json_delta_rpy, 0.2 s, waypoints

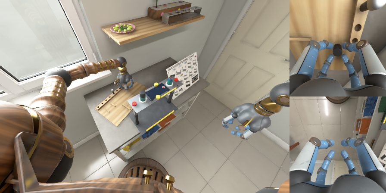R 426 -409 249, 0 0 -100, 100 2 0, 38, tips 0 -29 179, 28 0 179, 0 29 178, -28 0 179. L 765 340 43, 0 0 -100, -41 91 0, 45, tips 0 32 179, 33 0 179, 0 -33 179, -32 0 178. Base. Camera 110 15 807, 60 13 -79, 21 -98 0

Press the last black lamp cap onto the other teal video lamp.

{"right": {"position": {"x": -0.3, "y": 0.0, "z": 0.1}, "thumb": {"thumb_x": 0.0, "thumb_y": -0.2, "thumb_z": 0.1}, "index": {"index_x": 0.6, "index_y": 0.0, "index_z": -0.5}, "middle": {"middle_x": 0.0, "middle_y": -0.5, "middle_z": -0.5}, "ring": {"ring_x": 0.5, "ring_y": 0.0, "ring_z": -0.4}}, "left": {"position": {"x": 0.0, "y": 0.1, "z": -2.1}, "thumb": {"thumb_x": 0.0, "thumb_y": 0.1, "thumb_z": 0.0}, "index": {"index_x": 0.3, "index_y": 0.1, "index_z": 0.1}, "middle": {"middle_x": 0.0, "middle_y": 0.5, "middle_z": -0.8}, "ring": {"ring_x": -0.3, "ring_y": -0.1, "ring_z": 0.1}}}
